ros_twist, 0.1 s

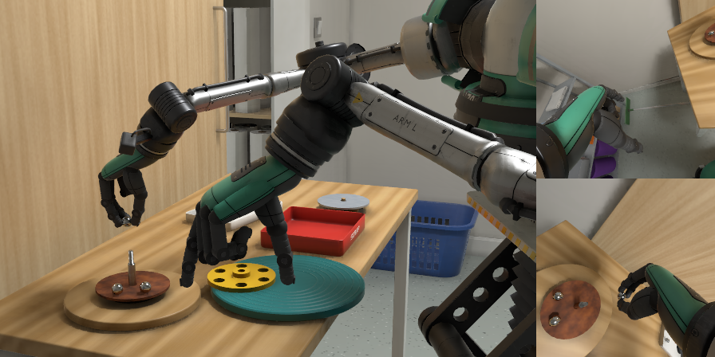R 601 -258 927, -7 -13 -99, 89 -46 0, 10, tips 15 34 124, 24 61 126, 6 57 125, -10 41 58, -21 40 53. L 421 200 1002, 0 0 -100, -100 0 0, 64, tips 15 7 124, 15 -100 125, 6 -44 74, -10 -40 66, -21 -39 60. Base. Camera 423 933 1292, -5 -97 -25, -100 5 -1

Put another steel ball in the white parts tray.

right_twist: {linear: {x: -0.118, y: -0.254, z: 0.000}, angular: {x: 0.10, y: -0.03, z: -0.08}}
right_gripper: {position: 0.000}
right_thumb: {thumb_x: 0.000, thumb_y: 0.000, thumb_z: 0.000}
right_index: {index_x: 0.000, index_y: 0.000, index_z: 0.000}
right_middle: {middle_x: 0.000, middle_y: 0.000, middle_z: 0.000}
right_ring: {ring_x: 0.000, ring_y: 0.000, ring_z: 0.000}
right_little: {little_x: 0.000, little_y: 0.000, little_z: 0.000}
left_twist: {linear: {x: 0.000, y: 0.000, z: 0.000}, angular: {x: 0.00, y: 0.00, z: 0.00}}
left_gripper: {position: 0.064}
left_thumb: {thumb_x: 0.000, thumb_y: 0.000, thumb_z: 0.000}
left_index: {index_x: 0.000, index_y: 0.000, index_z: 0.000}
left_middle: {middle_x: 0.000, middle_y: 0.000, middle_z: 0.000}
left_ring: {ring_x: 0.000, ring_y: 0.000, ring_z: 0.000}
left_little: {little_x: 0.000, little_y: 0.000, little_z: 0.000}
cmd_vel: {linear: {x: 0.000, y: 0.000}, angular: {z: 0.00}}
